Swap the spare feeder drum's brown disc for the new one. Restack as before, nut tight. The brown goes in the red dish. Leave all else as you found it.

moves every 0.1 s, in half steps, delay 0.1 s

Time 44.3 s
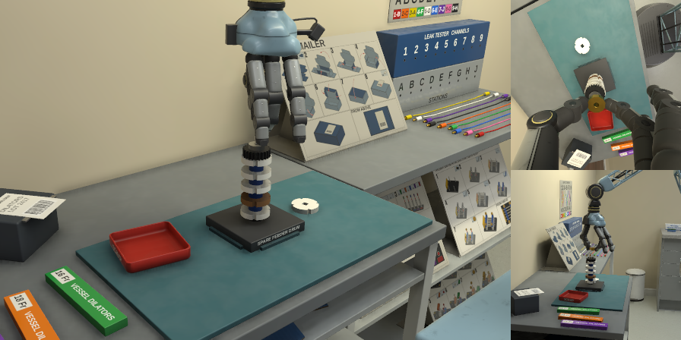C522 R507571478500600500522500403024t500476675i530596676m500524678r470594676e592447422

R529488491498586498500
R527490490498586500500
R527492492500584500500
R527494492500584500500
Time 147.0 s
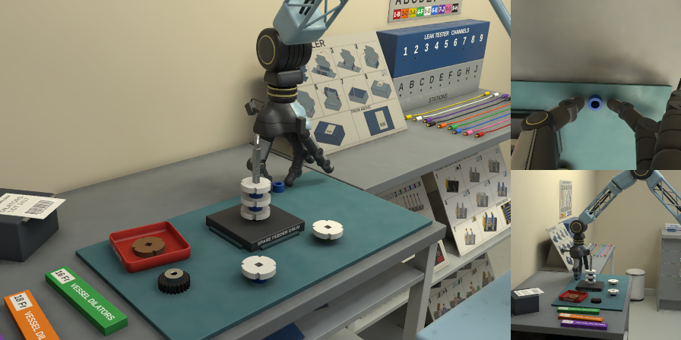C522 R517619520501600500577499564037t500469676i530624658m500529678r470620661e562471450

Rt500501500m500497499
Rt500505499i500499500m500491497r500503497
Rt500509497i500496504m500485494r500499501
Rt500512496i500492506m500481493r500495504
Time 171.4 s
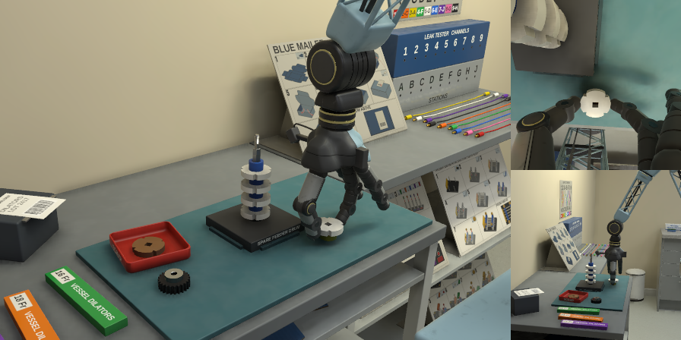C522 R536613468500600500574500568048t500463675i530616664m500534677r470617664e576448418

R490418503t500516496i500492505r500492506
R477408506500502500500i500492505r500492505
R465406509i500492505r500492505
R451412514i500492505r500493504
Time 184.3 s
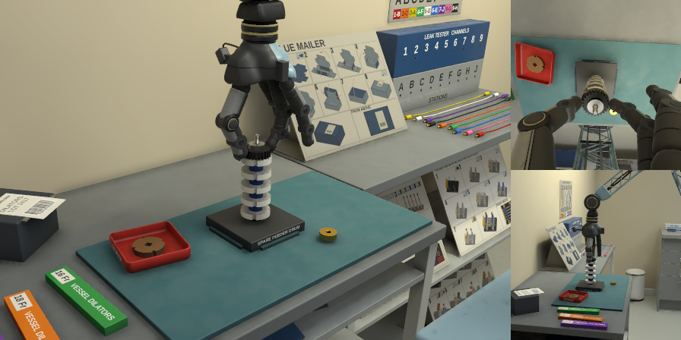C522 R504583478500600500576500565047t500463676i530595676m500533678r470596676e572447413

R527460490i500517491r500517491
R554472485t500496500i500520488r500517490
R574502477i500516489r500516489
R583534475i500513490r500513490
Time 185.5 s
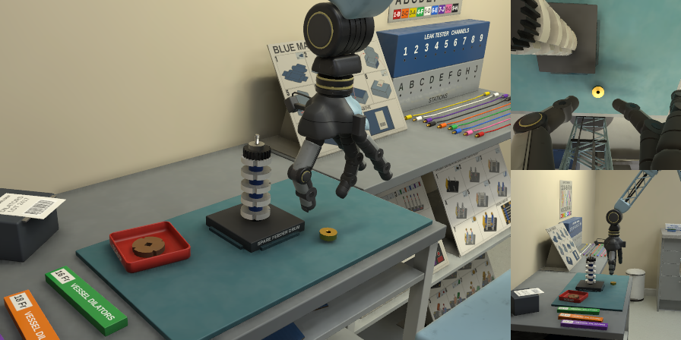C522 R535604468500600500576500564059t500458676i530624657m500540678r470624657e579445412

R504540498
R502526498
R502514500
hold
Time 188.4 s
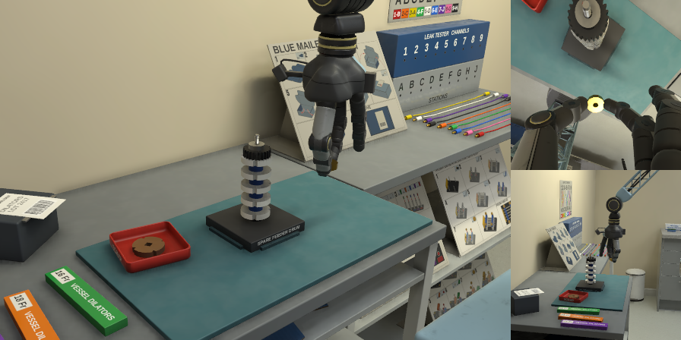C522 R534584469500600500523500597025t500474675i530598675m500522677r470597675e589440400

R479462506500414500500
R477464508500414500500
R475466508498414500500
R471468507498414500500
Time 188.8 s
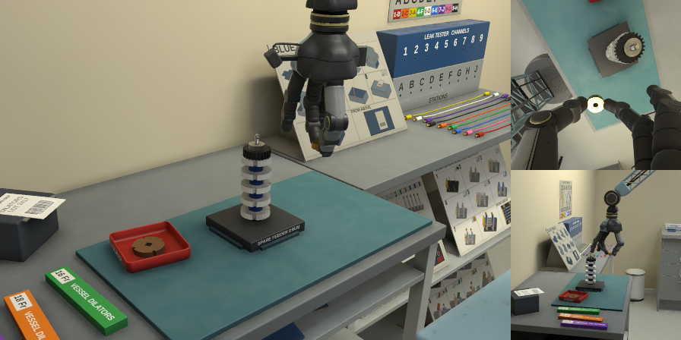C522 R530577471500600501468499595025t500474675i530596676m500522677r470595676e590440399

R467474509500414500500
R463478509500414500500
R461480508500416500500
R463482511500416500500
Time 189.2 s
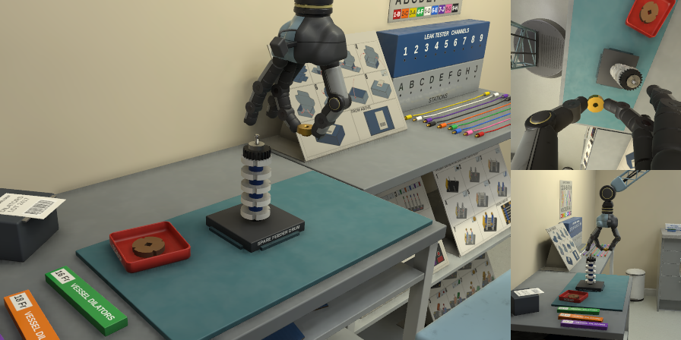C522 R523572472500600500418500557025t500474675i530596676m500522677r470595676e589440401

R465486511500414500500
R465492511500414500500
R465494511500414500500e497508530
R465494509500414500500e499510532
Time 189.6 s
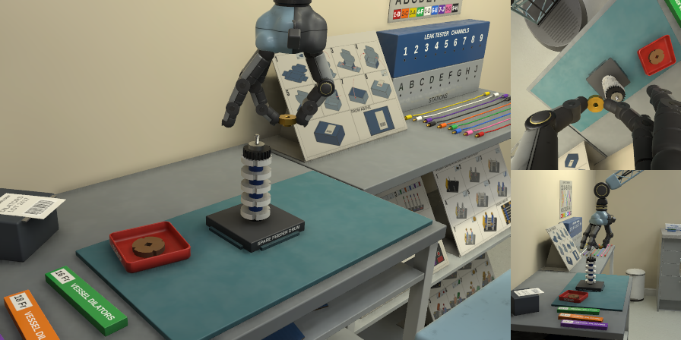C522 R514569475500600500400500491025t500474675i530596676m500522677r470595676e587442407

R471496509500414500500
R473500508502416502500
R475504506502416502500
R477504506500416500500
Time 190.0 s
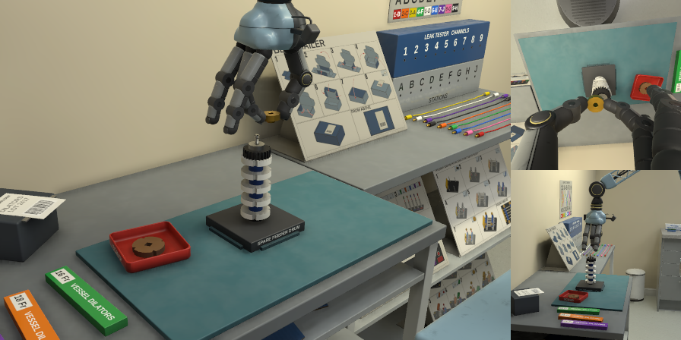C522 R508568477500600500425500434025t500474675i530596676m500522677r470595676e587444413

R481506506500414500500
R486506505500414500500
R492506503502416502500
R494506501500416502500
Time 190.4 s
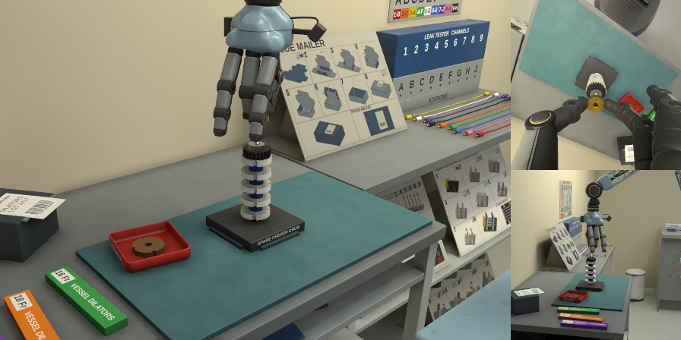C522 R505570478501600500471500404025t500474675i530596676m500522677r470595676e587446418

R498508502500414500500
R498508502500420500500
R498508500500450500500
R500504500500482500500
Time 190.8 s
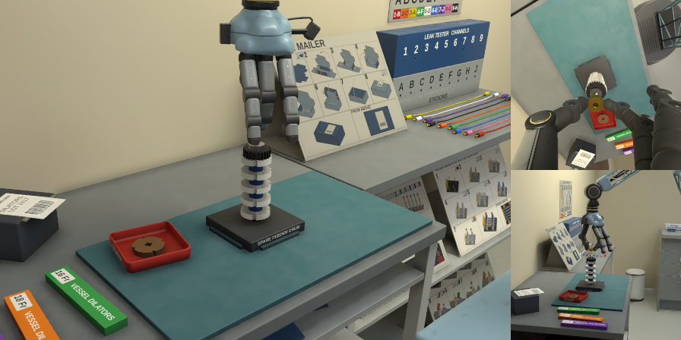C522 R504571478500600500532500405025t500474675i530596676m500522677r470595676e589447422

hold
R500500500
hold
R500500500500500500500
hold
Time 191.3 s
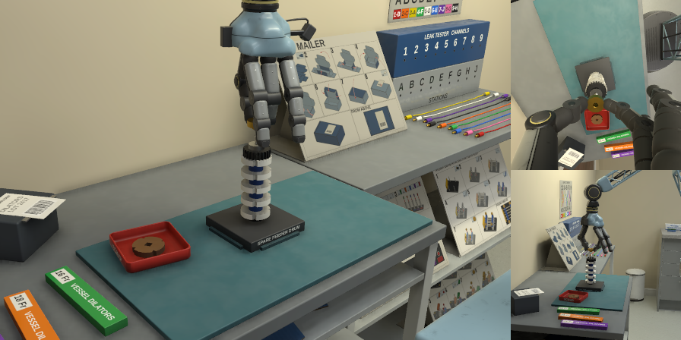C522 R504572478500600500539500408025t500474675i530596676m500522677r470595676e590448423

R502504498
R504510498
R502516498
R502520500
R500518500
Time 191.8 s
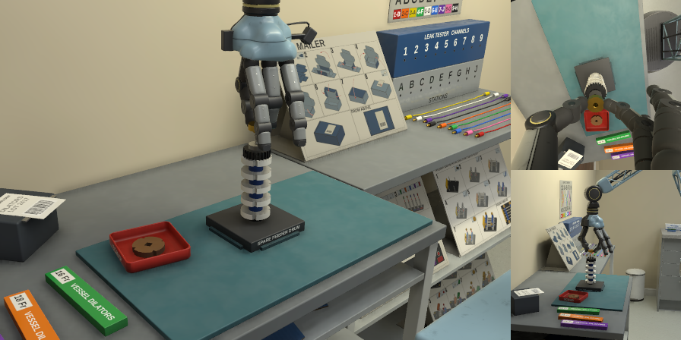C522 R504574478500600500539500408025t500474675i530596676m500522677r470595676e589448425

R500514500
R500510500
R500506500
R500502500
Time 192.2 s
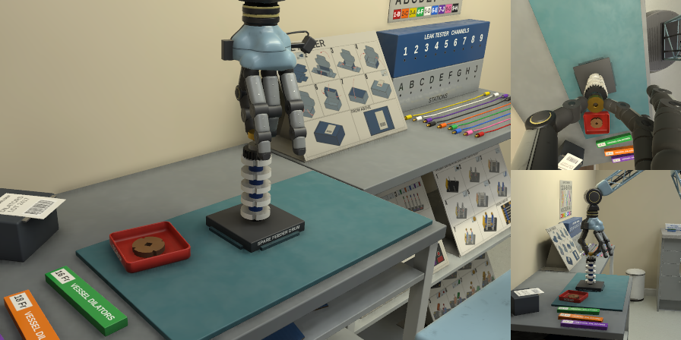C522 R504577478500600500539500408025t500474675i530596676m500522677r470595676e589449426

R500500500500506500500
R500500500500538500500
R500500498500572500500
R500500498500590500500
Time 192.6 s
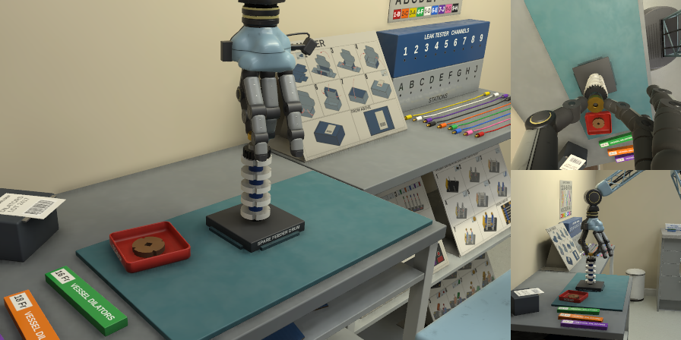C522 R504578478500600500522500402025t500475675i530596676m500522677r470595676e587448424

R500502500500592500500
R500502500500592500500
R500500498500590500500
R500502500500590500500
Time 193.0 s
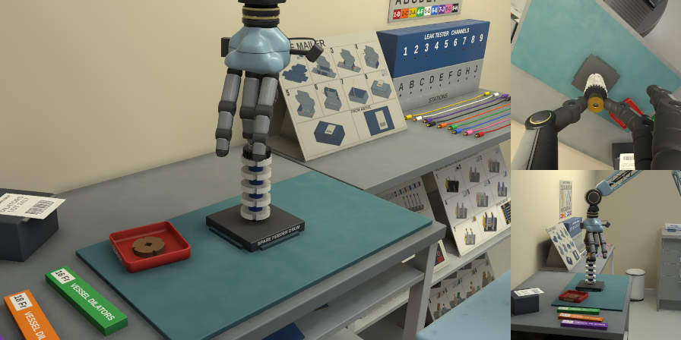C522 R504578478500600500456500410025t500474675i530596676m500522677r470595676e583447420

R500502500500590500500
R500502500500590500500
R500502500500592500500
R500502500500592498500
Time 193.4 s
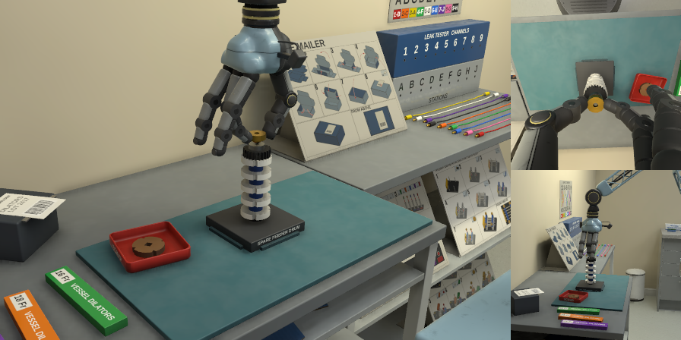C522 R504578478500600500410500456025t500475675i530596676m500522677r470595676e580446416

R500502500500590500500
R500502500500590500500
R500502500500590500500
R500502500498590500500
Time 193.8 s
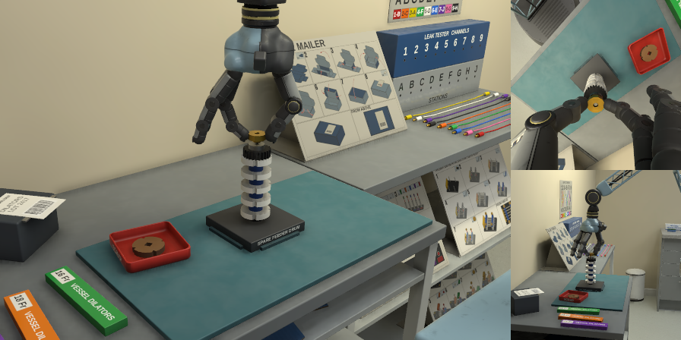C522 R504578478500600501402500521024t500475675i530596676m500522677r470595676e577446413

R500502500498590500500
R500502500500592500500e490500495
R500502500500592500500
R500502500500590500500
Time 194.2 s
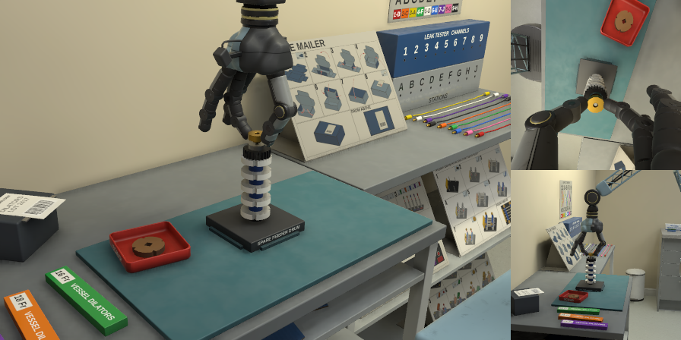C522 R504578478500600500437500577025t500475675i530596676m500522677r470595676e575446412

R500502500500590500500
R500502500500590500500
R502502500500590500500
R500504500498590500500
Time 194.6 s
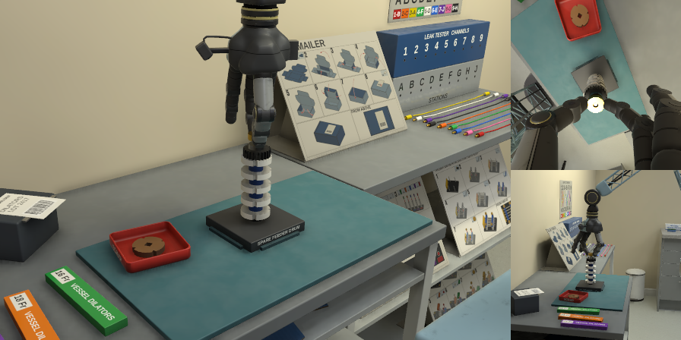C522 R504578478500600500498500600024t500475675i530596676m500522677r470595676e573445409

R500504498498592500500
R502504498500592500500
R500502498500590500500
R500502498500590500500
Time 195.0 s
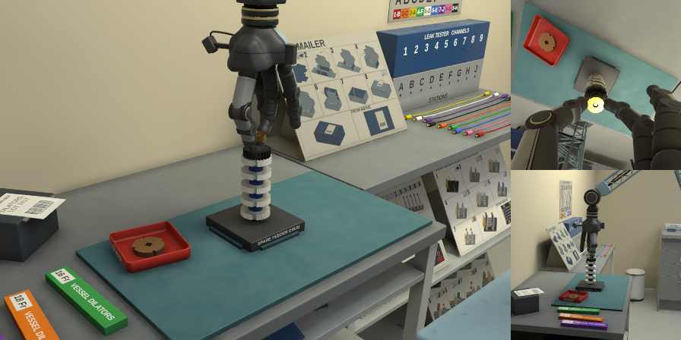C522 R504578478500600500554500584024t500475675i530596676m500523677r470595676e571445407

R500504498498590500500
R500504498498590500500
R500504498498590500500
R500504498500590498500
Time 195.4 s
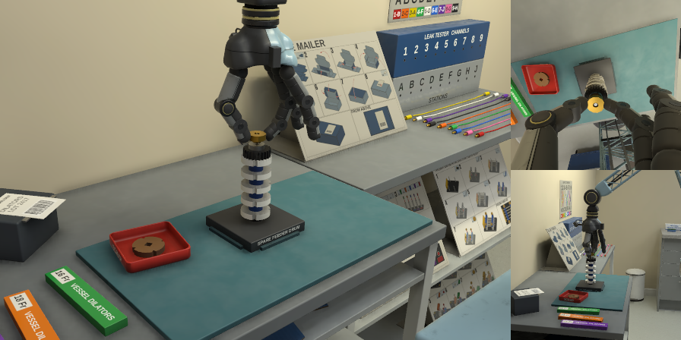C522 R504578478500600500597500526024t500475675i530596676m500522677r470595676e568446405

R500504498500590498500
R500504498500568500500
R500504498500532500500
hold
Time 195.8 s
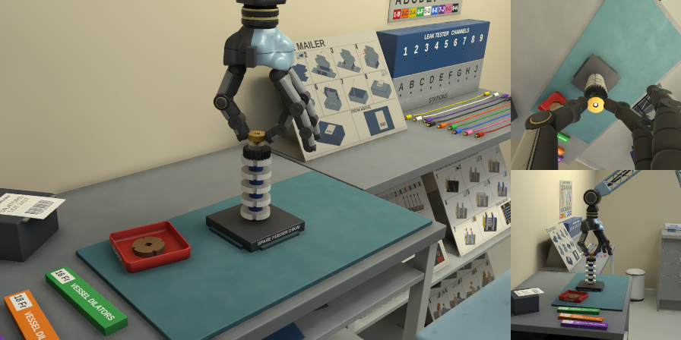C522 R504578478500600500596500474024t500475675i530596676m500522677r470595676e566446403

hold
R500502498t500512496i500499500m500481493
Rt500504499i500499500m500494499
Rt500499500i500501500m500500501
R500502498500496500500i500501500m500501500
R500502498500488500500t500499500
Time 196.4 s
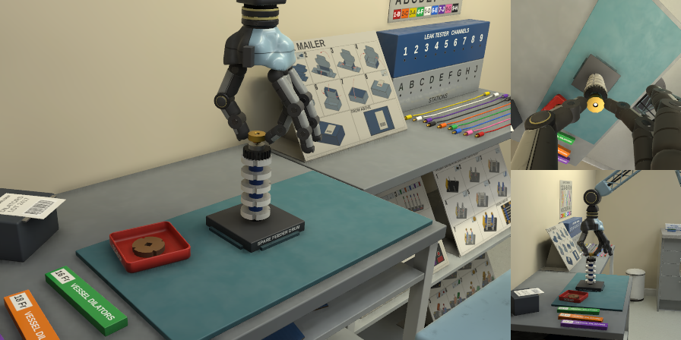C522 R504577478500600500596500470027t500473675i530596676m500524678r470595676e566446403

R500500500500476500500m500501499
R500500500500450500500t500499500
R500500500500426500500m500501500
R500500500500412500500
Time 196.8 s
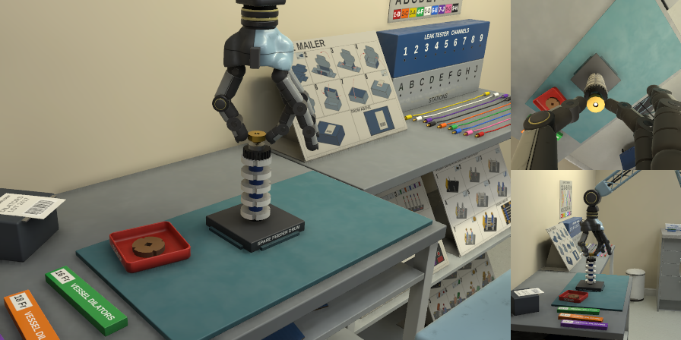C522 R504578478500600500600500497030t500472675i530596676m500525677r470595676e566446403

R500500500500410500500
R500500500500410500500i500502499r500502499
R502500500500412500500i500503498r500504498
R500500500498412500500
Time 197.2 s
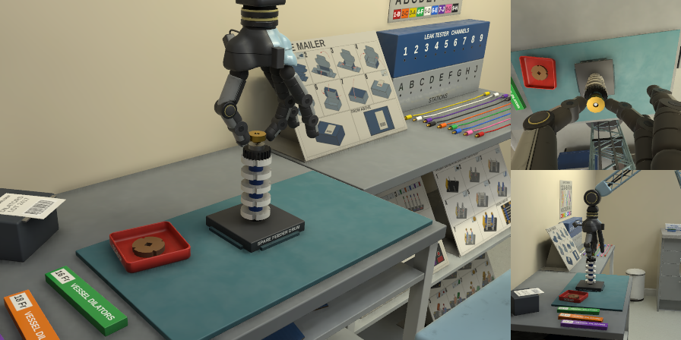C522 R504578478500600501576499565031t500471675i530597676m500526677r470596676e569446406

R500500500498410500500i500502499
R500500500500410502500i500508496m500501500r500508496e519500516
R502498500500412502500i500508496r500508496
R502498500500412500500
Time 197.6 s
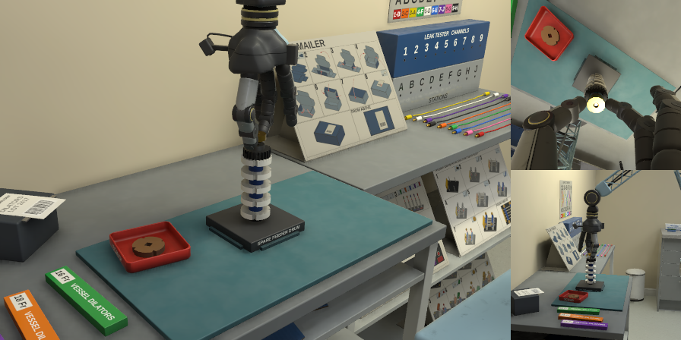C522 R504578478500600500529500596032t500471675i530602673m500526677r470602673e571446408

R500500500500410500500t500499500i500508495m500501500r500508495
R498502500500410500500i500508494r500508494
R502500500500412500500i500511492r500511492
R500500500500412500500t500499500i500511492r500511492
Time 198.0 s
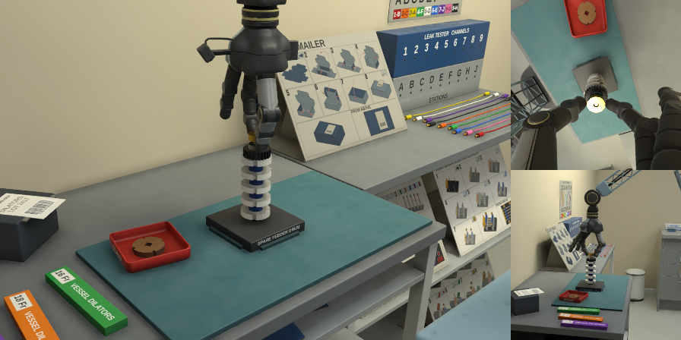C522 R504578478500600500464500593033t500471675i530611667m500527677r470611667e574446411

R500500500500412500500i500510493m500501501r500510493
R500500500500412500500i500507495r500507494
R502500502500412500500i500503497
R500500500500410500500i500502498r500502498
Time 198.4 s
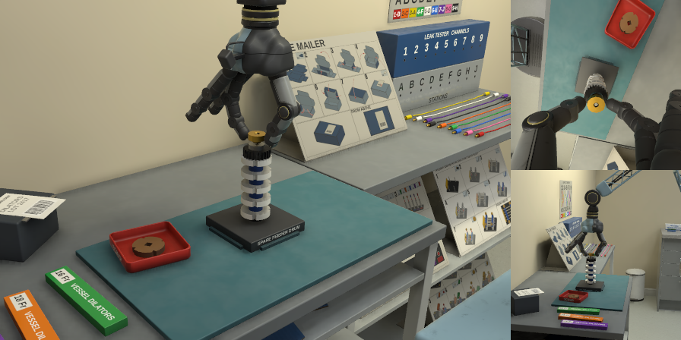C522 R504578478500600500411500545035t500470675i530623659m500528678r470623659e577446413

R500500500500410500500
R500498500500412500500r500501499
R502498500500412500500
R500500500500412500500
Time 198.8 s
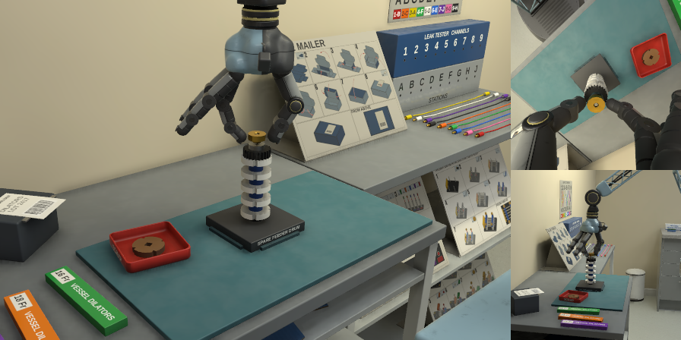C522 R504578478500600500401500489035t500470675i530624657m500528678r470624657e579446415

R500500500500412500500
R500500502500412500500
R502500502500410500500e518504522
R500500500500410500500
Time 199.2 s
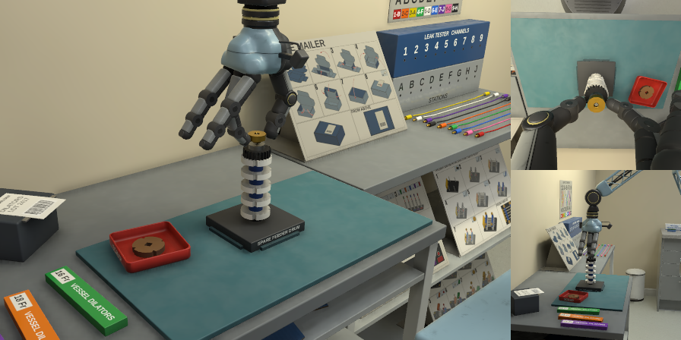C522 R504578478500600500434500425035t500470675i530624657m500528678r470624657e582447419

R500500500500410500500
R500500500500410500500
R500500500500410500500
R500500500500408500500
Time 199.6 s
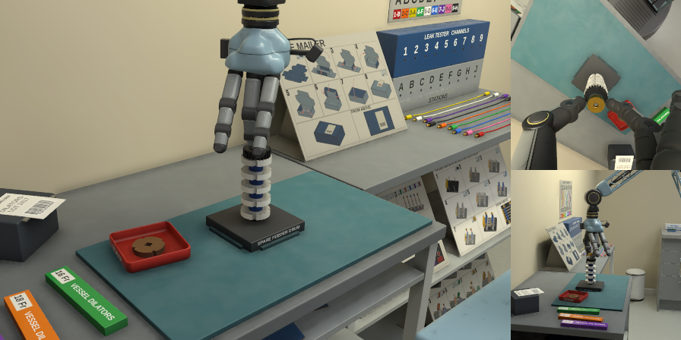C522 R504578478500600500486500401035t500470675i530624657m500528678r470624657e585448422

R500500500500408500500
R500500500500434500500
R500500500500472500500
R500500500
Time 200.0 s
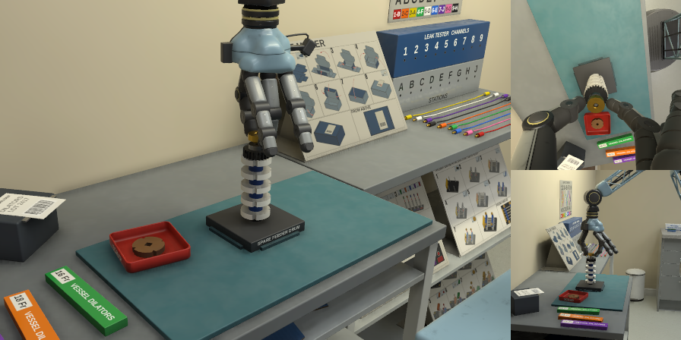C522 R504578478501600500540500408035t500470675i530624657m500528678r470624657e589449427

hold
Rm500499500
Rt500503501m500495500
Rt500507501m500492500
R500502500t500510501m500495500
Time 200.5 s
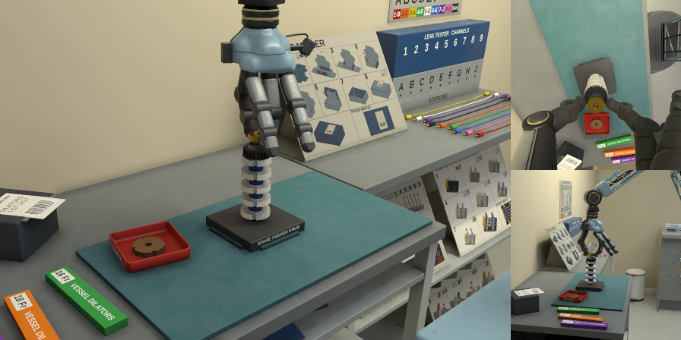C522 R504578478501600500540500408033t500470676i530624657m500527678r470624657e589449427

Rt500505500m500500499
Rt500505498i500499501m500490497r500499501
Rt500511495i500494505m500478492r500495504
R500500498500526500500t500518492i500493506m500468487r500493506
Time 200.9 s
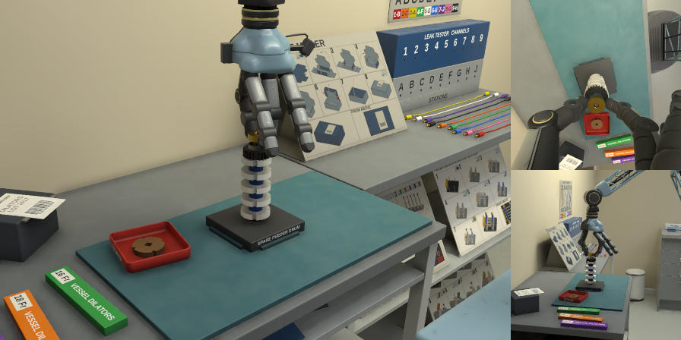C522 R504578478501600500540500408026t500475676i530623658m500524678r470623658e588449427

R500500500500564500500i500492506r500492506
R500500500500588500500t500519492i500492506m500469487r500492506
R500500500500594500500i500492506r500492506
R500500500500592500500i500492505r500492505
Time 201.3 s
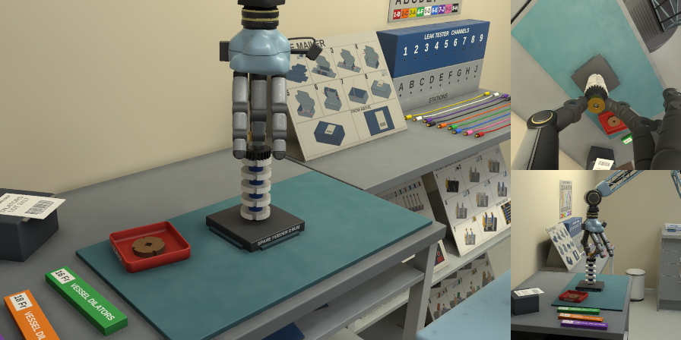C522 R504578478500600500485500401025t500475676i530613666m500523678r470613666e585448423

R498500500500590500500i500492505r500492505
R498500500500590500500t500518493i500492505m500470487r500492505
R500500500500590500500i500492505r500492505
R500500500500590500500i500492505r500492504
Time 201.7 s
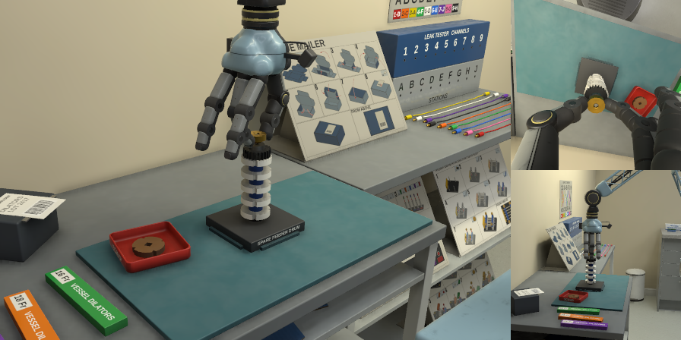C522 R504578478500600499427500432025t500475675i530604672m500523678r470604672e582447419

R500500500500590500500i500494503r500491504
R500500500500592500500
R500500500500592500500
R500500500500590498500i500498501m500470487r500498501
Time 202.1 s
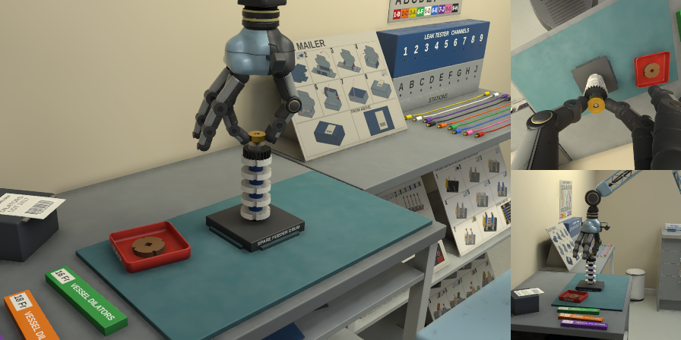C522 R504578478500600500400500492025t500475676i530598675m500523678r470595675e579446416

R500500500500590498500
R500500500500590500500
R500500500500590500500
R500502500500590500500
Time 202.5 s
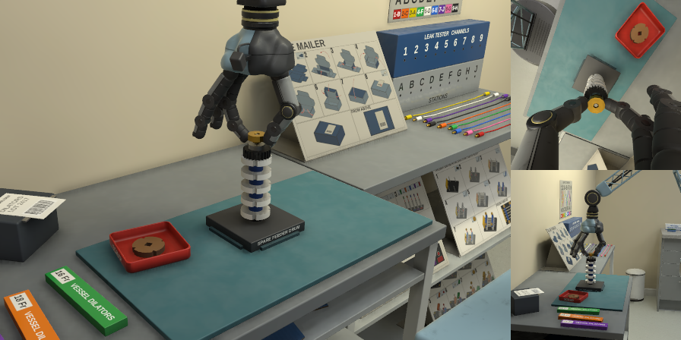C522 R504578478500600500416500555025t500475676i530596676m500523678r470594676e576446413

R500502500500590500500
R500500500500590500500
R500502500500592500500
R500502500500592498500
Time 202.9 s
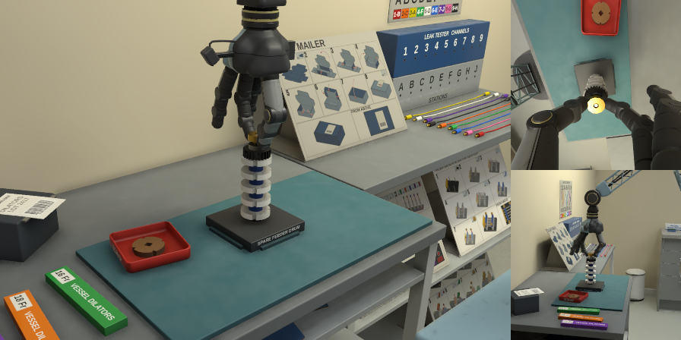C522 R504578478500600500460500592025t500475676i530596676m500523678r470594676e574446411

R502502500500590500500
R502502500498590500500
R502500500498588500500e494502495
R500502500500588500500
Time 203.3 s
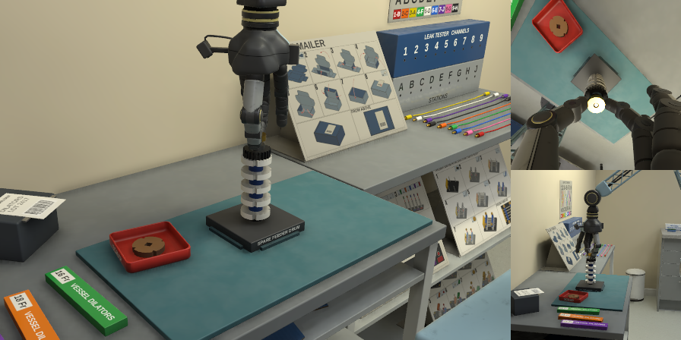C522 R504578478500600500533500594024t500475676i530596676m500523678r470594676e571446408

R500502500500588500500
R500502498500590500500
R500502500500590500500
R500502498500590500500
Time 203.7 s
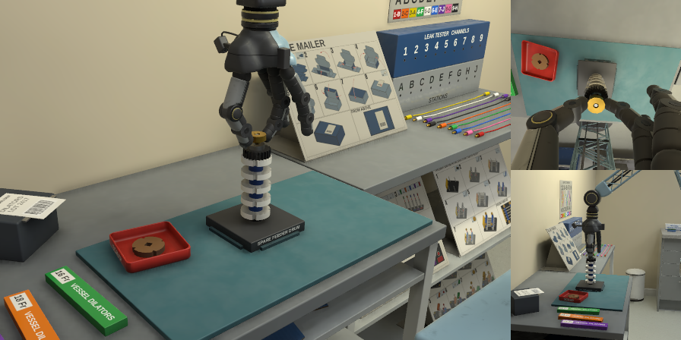C522 R504578478500600500579500561024t500475676i530596676m500523678r470594676e569446407

R500502500498590500500
R500502500498590500500
R500502498500590500500
R500502498500580498500
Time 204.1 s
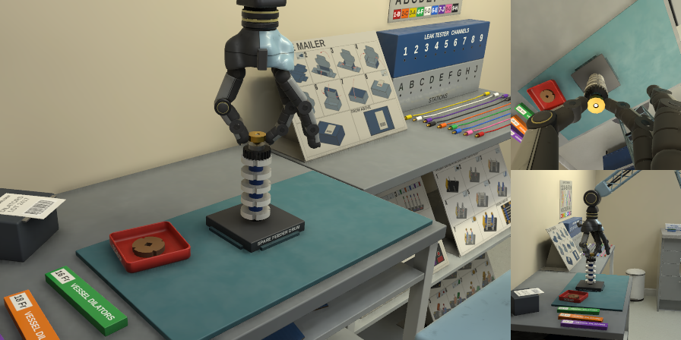C522 R504578478500600500600500500024t500475676i530596676m500523678r470594676e567446404

R500502498500548500500
R500502498500516500500
hold
hold
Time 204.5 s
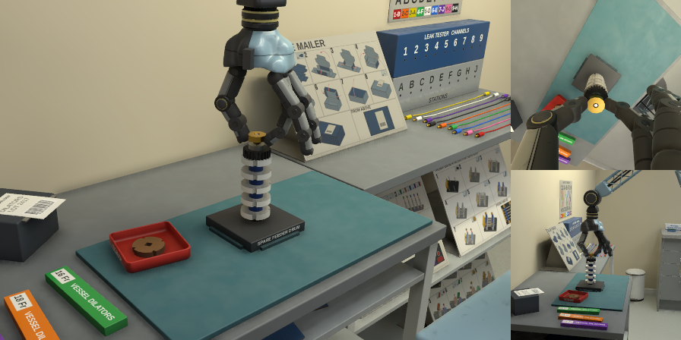C522 R504578478500600500595500470024t500475676i530596676m500523678r470594676e565446403

R500500498t500513496i500499500m500480493
Rt500503499i500499500m500495499
Rt500499500i500501500m500501500
R500500498500494500500i500501500
R500500500500488500500t500499500
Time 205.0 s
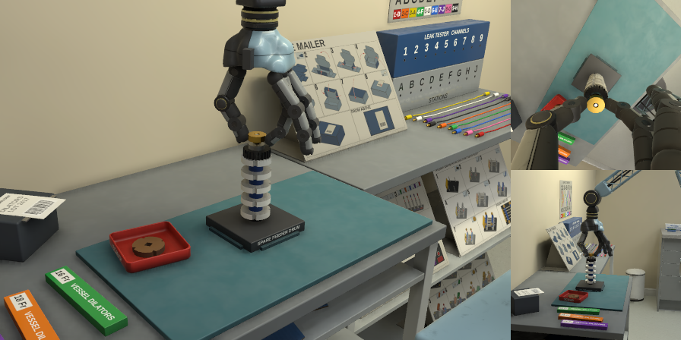C522 R504578478500600500596500471028t500473676i530596676m500525678r470594676e565446403

R500500500500478500500m500500499
R500500500500450500500t500497500i500502499m500503500r500502499
R500500500500424500500t500497500m500504500
R502498502500412500500
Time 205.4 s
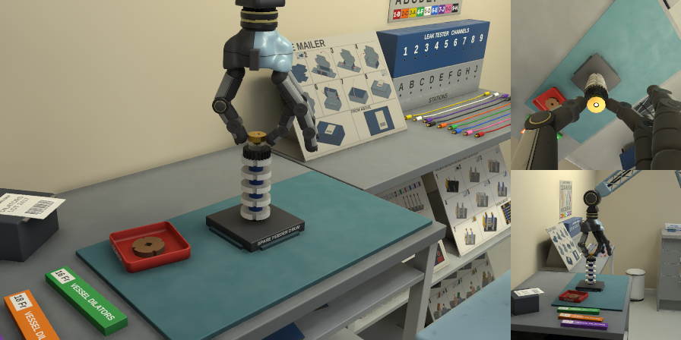C522 R504578478500600500600500497032t500471676i530597676m500527678r470595676e566446403

R500498500500412500500i500509495m500501500r500510495
R500500500500412502500i500516491r500515492
R500500500500410500500i500520487r500521488
R502500500500410500500i500517488r500518488
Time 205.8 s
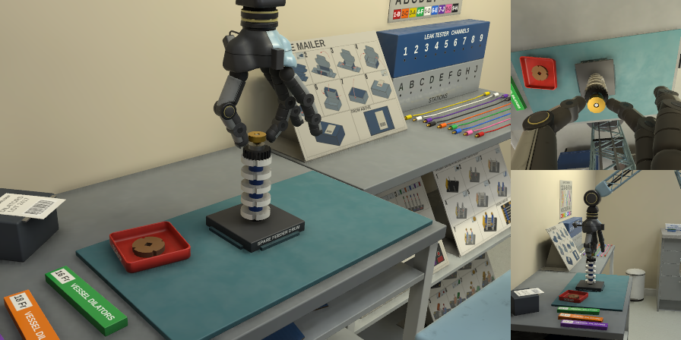C522 R504578478500600500576500565036t500470676i530613667m500529678r470610668e569446406

R500500500500412500500i500510491r500513490
R500500500500412500500i500509492r500507494
R500500500500412500500i500505496
R500500500500410500500i500503497r500502498
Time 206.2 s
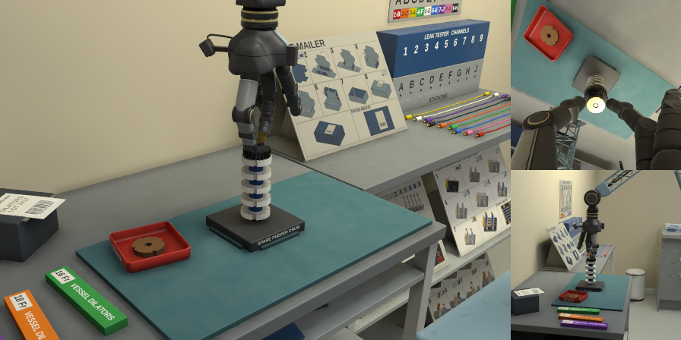C522 R504578478500600500529499596036t500470676i530620661m500529678r470623658e571446408

R502498500500410500500i500504496
R502498500498412500500r500501499e516500518
R500500500498412500500
R500500502500412500500
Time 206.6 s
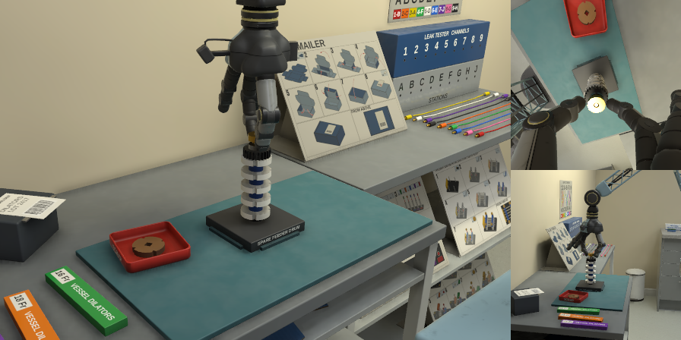C522 R504578478500600500457500590036t500470676i530624657m500529678r470624657e574446411

R500500500500412500500
R502500498500412500500
R502500500500410500500
R500500500500410500500
